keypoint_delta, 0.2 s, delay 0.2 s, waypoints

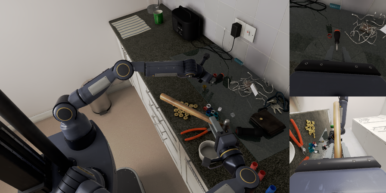R 152 644 442, -19 0 98, 0 -100 0, 24. L 241 779 831, 58 72 38, 54 0 -84, 26. Camera 844, -12 72 69, 99 17 0

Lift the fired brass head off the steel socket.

R501499501498476499497524499 L453490494506505450518505479
